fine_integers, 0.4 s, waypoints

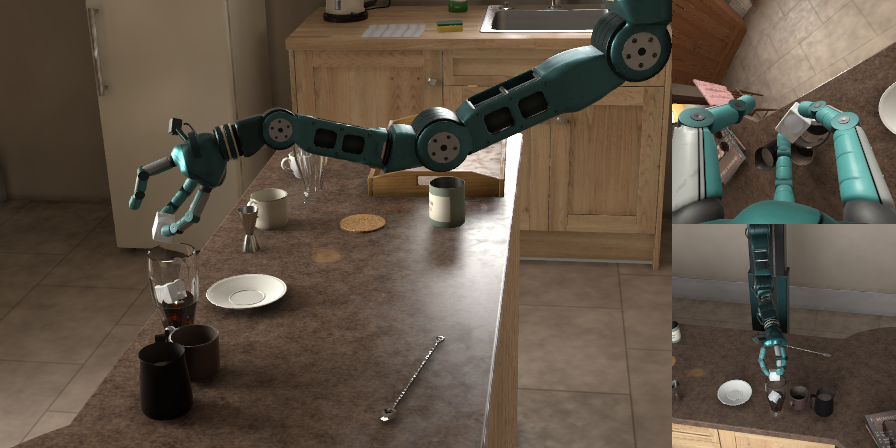R 827 219 247, 63 15 -76, -67 -39 -63, 52, tips 0 -46 152, 24 14 155, -24 14 155. Camera 191 1840 902, 19 -91 -37, -98 -19 -5
82675,21879,24723,-21783,13547,-6627,5184,0,-4634,15237,2439,1408,15504,-2437,1407,15505

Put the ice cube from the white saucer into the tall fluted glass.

82794,21585,23816,-21523,13449,-5935,3683,0,-4650,15238,1369,826,15149,-1367,824,15150
